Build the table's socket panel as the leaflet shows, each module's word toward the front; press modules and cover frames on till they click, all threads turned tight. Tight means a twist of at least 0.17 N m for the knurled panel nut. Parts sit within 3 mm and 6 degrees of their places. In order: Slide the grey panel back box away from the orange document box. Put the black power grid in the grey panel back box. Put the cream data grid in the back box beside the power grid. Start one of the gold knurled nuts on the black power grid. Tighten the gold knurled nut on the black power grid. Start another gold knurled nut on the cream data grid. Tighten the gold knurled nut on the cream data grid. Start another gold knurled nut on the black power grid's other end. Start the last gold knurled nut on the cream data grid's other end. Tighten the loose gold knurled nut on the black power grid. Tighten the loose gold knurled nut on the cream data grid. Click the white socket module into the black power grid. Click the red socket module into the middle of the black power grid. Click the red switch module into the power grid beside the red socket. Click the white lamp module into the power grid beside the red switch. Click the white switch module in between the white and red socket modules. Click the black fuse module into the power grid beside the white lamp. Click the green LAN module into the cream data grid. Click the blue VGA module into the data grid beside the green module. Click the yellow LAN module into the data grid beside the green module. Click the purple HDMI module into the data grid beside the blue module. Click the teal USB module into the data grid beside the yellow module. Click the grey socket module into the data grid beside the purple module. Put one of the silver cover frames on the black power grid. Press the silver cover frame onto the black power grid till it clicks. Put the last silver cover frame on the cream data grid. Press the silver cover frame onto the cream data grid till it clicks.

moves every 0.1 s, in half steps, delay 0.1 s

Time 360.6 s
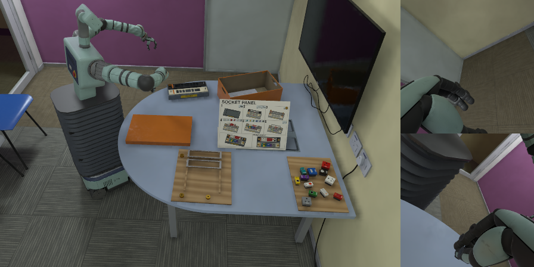C543 R423824696500600500436500577000t513535604i520541605m505541605e421752610 L410831858500600500414500449039t513487605i520435605m505435606e324765827

B484489428
B484488425
B484488423
B483488422
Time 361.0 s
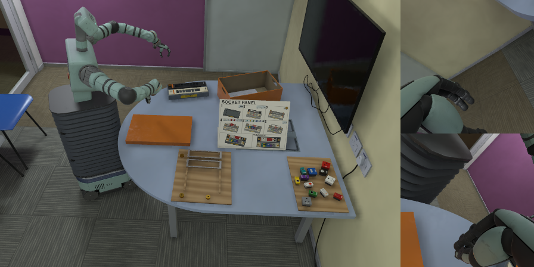C543 R418824668500600500452499587000t513535604i520541605m505541605e403752587 L437831830500600500406500467039t513487605i520435605m505435606e343765818

B483488424
B484488427
B485489432
B487490439
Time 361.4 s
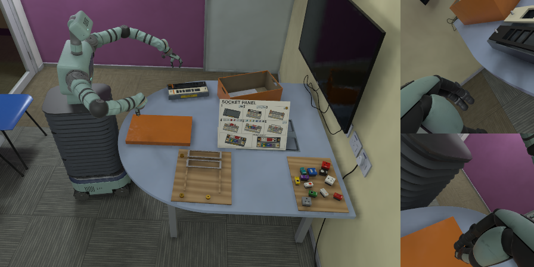C543 R403824633500600501476499597000t513535604i520541605m505541605e364752557 L462831785500600500400500492039t513487605i520435605m505435606e372765795

B489492447
B491493455
B493494465
B495496476
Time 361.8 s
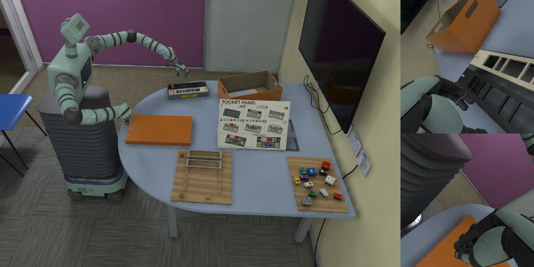C543 R391824616500600501490499599000t513535604i520541605m505541605e346752548 L471830758500600500400500506039t513487605i520435605m505435606e381765783

B497498487
B499499493
B501498490
B503496480
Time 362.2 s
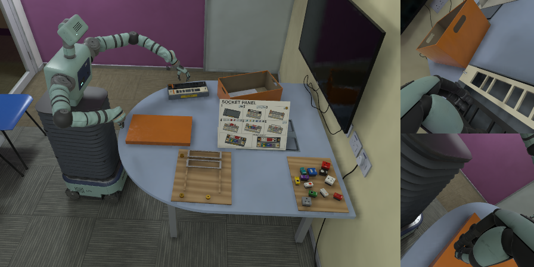C543 R386824610500600501495499600000t513535604i520541605m505541605e338752545 L474831748500600500401500511039t513487605i520435605m505435606e385765778

B505493469
B506491458
B507489448
B508488440
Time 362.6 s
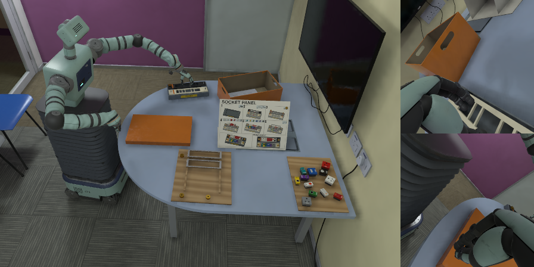C543 R381824600500600500504500600000t513535604i520541605m505541605e327752539 L481831729500600500402500520039t513487605i520435605m505435606e395765767

B509486434
B509485429
B510484425
B510483422
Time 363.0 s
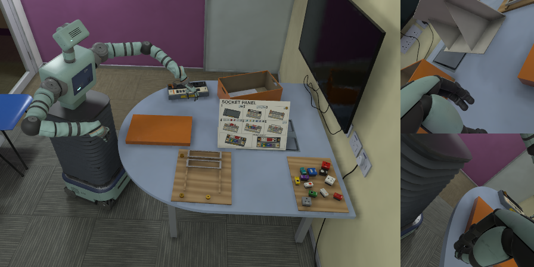C543 R365824576500600500526500596000t513535604i520541605m505541605e294752528 L491831679499600500409500542039t513487605i520435605m505435606e419765730

B510483423
B510484424
B509485427
B509486432
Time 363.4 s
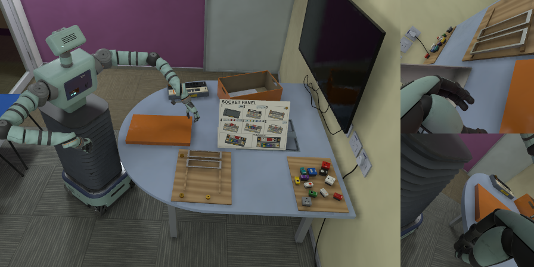C543 R346824557500600501546499589000t513535604i520541605m505541605e270752525 L491831632500600500420500560039t513487605i520435605m505435606e429765703

R498496504 B508487439
B507488447
B506490455
B505493465
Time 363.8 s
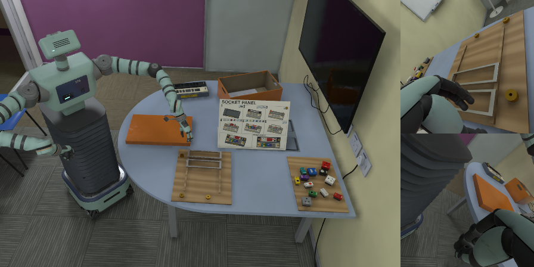C543 R325824544500600501562499579000t513535604i520541605m505541605e245752527 L481831590500600500432500574039t513487605i520435605m505435606e434765671

B503495476
B502497488
hold
hold
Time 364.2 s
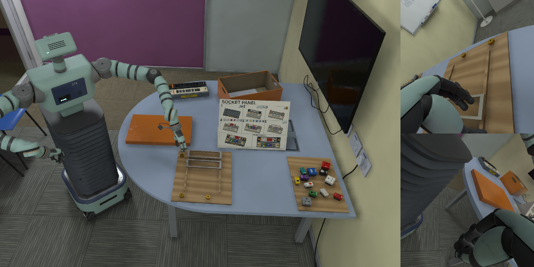C543 R315824540500600501568499574000t513535604i520541605m505541605e234752529 L475830573500600500439500579039t513487605i520435605m505435606e434765658

hold
hold
hold
L499512508
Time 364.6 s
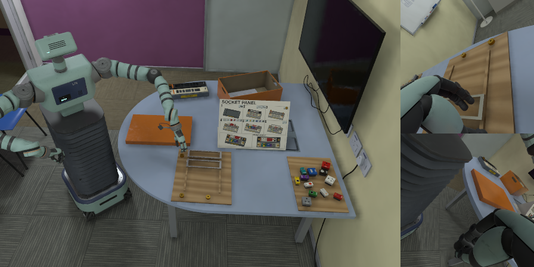C543 R316824540500600500568500574000t513535604i520541605m505541605e235752529 L475831574500600500438500579039t513487605i520435605m505435606e434765658

L502530516500498500500
L504538521500496500500
L504540521
L504538519500498498500
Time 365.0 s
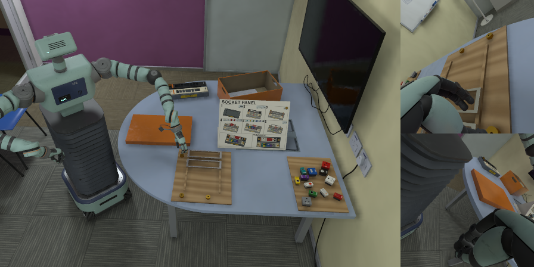C543 R316824540500600500568500574000t513535604i520541605m505541605e235752529 L476838577499600500437500578039t513487605i520435605m505435606e434769659

L502530516
L499516510500498500500
L498504504
hold
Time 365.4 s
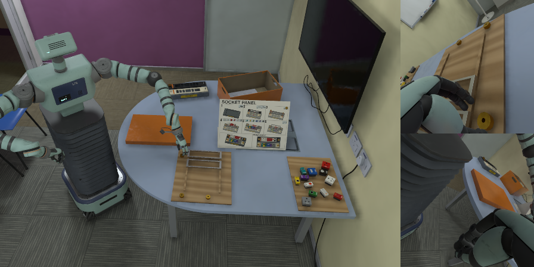C543 R316824540500600500568500574000t513535604i520541605m505541605e235752529 L477844579500600500436500577039t513487605i520435605m505435606e434771660

hold
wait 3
L498496500
hold
hold
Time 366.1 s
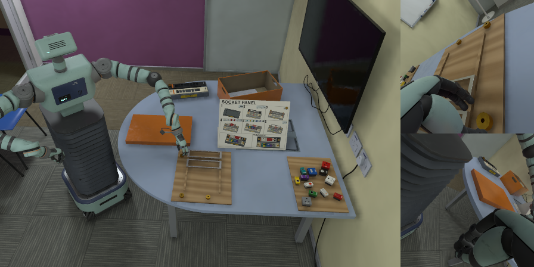C543 R316824540500600500568500574000t513535604i520541605m505541605e235752529 L477844579500600500436500577039t513487605i520435605m505435606e434771659

hold
L498512502
L500528502500500498500t500496500i500503500m500503500
L500532502t500494500i500505500m500505500
L500526502i500506500m500505500
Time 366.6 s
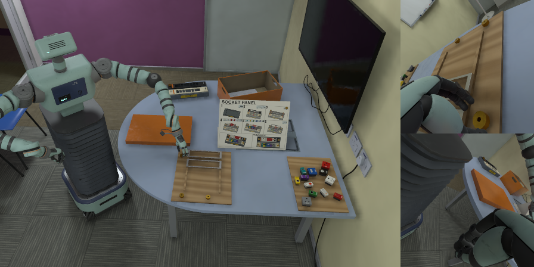C543 R316824540500600500568500574000t513535604i520541605m505541605e235752529 L477847579500600500436500577038t513486605i520436605m505436606e433773658

L498514502t500495500i500506500m500506500
L498502502t500496500i500506500m500506500
Lt500496500i500506500m500506500
Lt500496500i500506500m500506500
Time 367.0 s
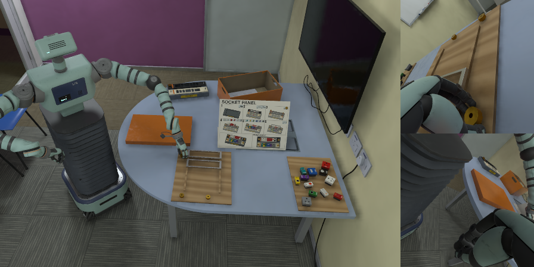C543 R316824540500600500568500574000t513535604i520541605m505541605e235752529 L477851579500600500436500577022t513479605i520444606m505444606e433776657

Lt500495500i500506500m500506500
Lt500496499i499502499m500502499
Lt501489497i499505498m500504497
Lt502481494i498507497m500507496
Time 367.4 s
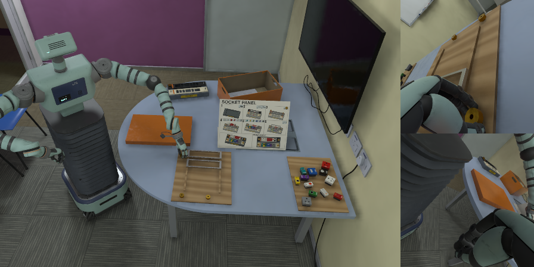C543 R316824540500600500568500574000t513535604i520541605m505541605e235752529 L477851579501600500436500577019t513478605i520447606m505447606e433776657

L498494502t502481493i498509497m500509496
L498478502t501481494i498510497m499510496
L498458502
L498436502
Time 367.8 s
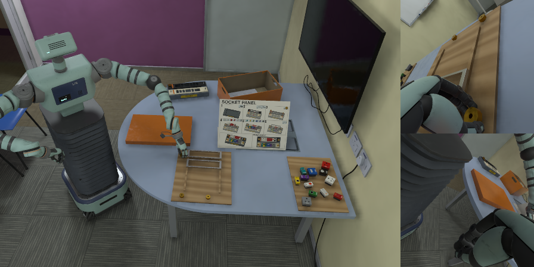C543 R316824540500600500568500574000t513535604i520541605m505541605e235752529 L477850579501600500436500577016t513476604i520448605m505447605e433775658

L498420502
L498412504e509452511
L498412502e505452511
L498414502e503458510
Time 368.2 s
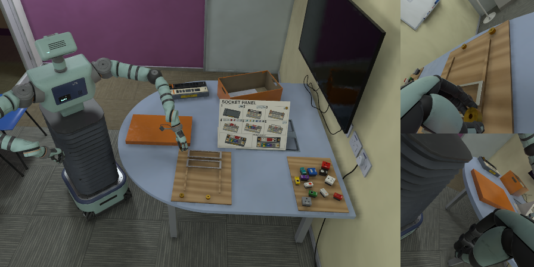C543 R316824540500600500568500574000t513535604i520541605m505541605e235752529 L477834579501600500436500577016t513476604i520448605m504447605e435766662

L498418502
L498434502
L498452500
L500474502
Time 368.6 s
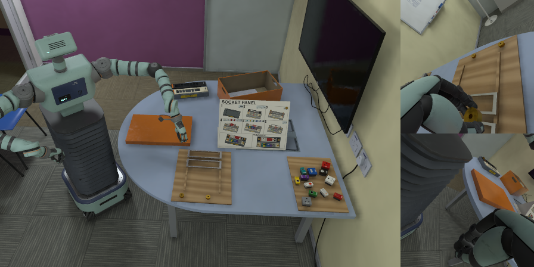C543 R316824540500600500568500574000t513535604i520541605m505541605e235752529 L477817579501600500436500577016t513476604i520448605m504447605e435757665

hold
L498496502
hold
hold
B500500505
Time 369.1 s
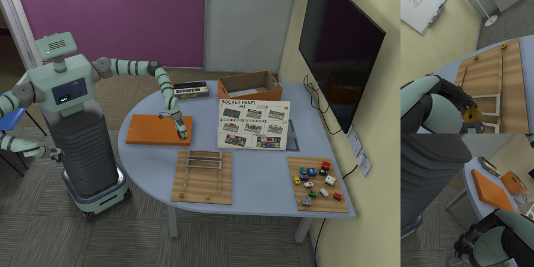C543 R316824540500600500568500574000t513535604i520541605m505541605e235752529 L477815579501600500436500577016t513476604i520448605m504447605e435756665

B501501515
B502502526
B503503536
B503504546
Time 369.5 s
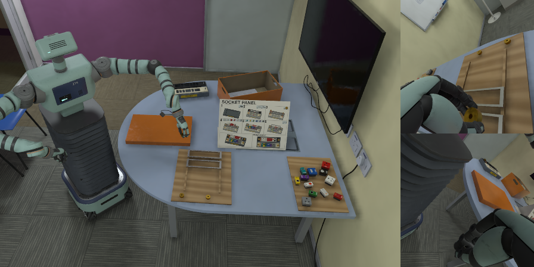C543 R321824541500600501564499577000t513535604i520541605m505541605e241752526 L480815587501600501433500574016t513476604i520448605m504447605e435756671

Lt500481494 B503504555
B504504563
B504505569
B505506573
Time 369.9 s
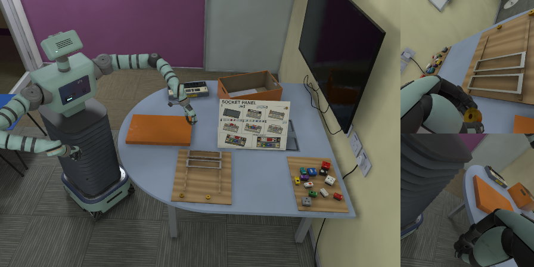C543 R340824545500600501551500586000t513535604i520541605m505541605e264752517 L490815617501600501422500562016t512476604i520448605m504447605e432756692

B505506575
B505506577
B505506578
B505506576
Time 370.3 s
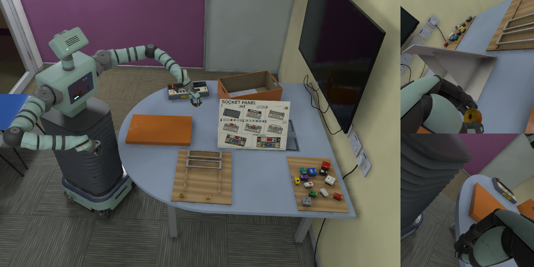C543 R370824559500600501527500596000t513535604i520541605m505541605e307752512 L496815666500600501408500540016t512476604i520448605m504447605e418756728

B504506572
B504505568
B504504562
B503504554
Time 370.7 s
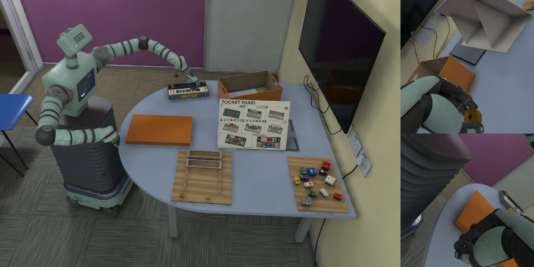C543 R388824574500600500508500600000t513535604i520541605m505541605e331752515 L491815704500600501402500521016t512476604i520448605m504447605e406756746

B503504545
B503503536
B502502526
B500501515
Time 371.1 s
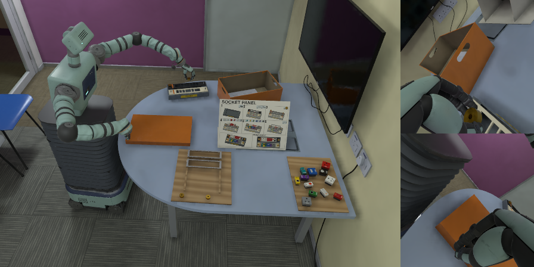C543 R400824587500600500494500600000t513535604i520541605m505541605e352752521 L484815730500600500400500507016t512476604i520448605m504447605e393756760

hold
hold
hold
hold
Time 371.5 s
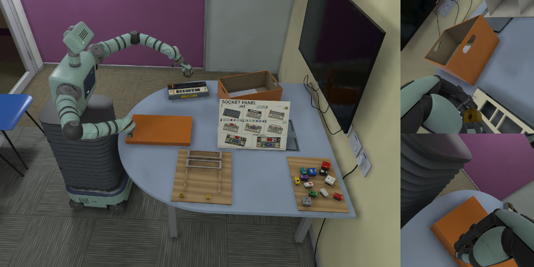C543 R402824590500600500491500600000t513535604i520541605m505541605e356752522 L481815735500600501400500504016t512476604i520448605m504447605e390756762

hold
hold
hold
hold
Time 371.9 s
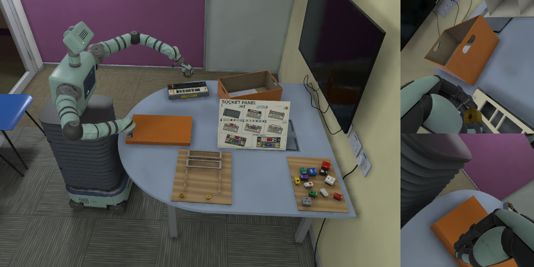C543 R402824590500600500491500600000t513535604i520541605m505541605e356752522 L482815735500600501400500505016t512476604i520448605m504447605e390756762

L482504496500490500500
L465512492500478500500
L445522490500464500500
L427530486500452500500
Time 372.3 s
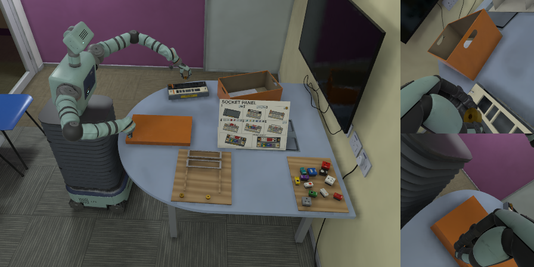C543 R402824589500600500491500600000t513535604i520541605m505541605e356752522 L477817734500600501400500493016t512476604i520448605m504447605e389755764

L413538485500444500500
L409542485500440500500
L421544486500446500500
L437542487500458502500
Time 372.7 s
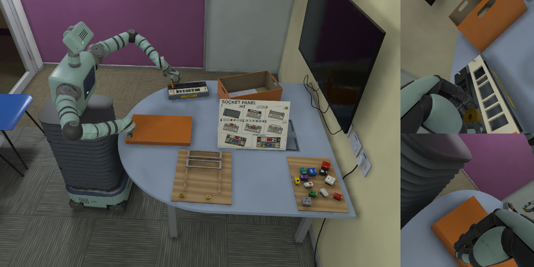C543 R402824589500600500491500600000t513535604i520541605m505541605e356752522 L459826731501600500412501453016t512476604i520448605m504447605e385756767

L459542492500472502500
L476538496500484502500
L488522499
hold
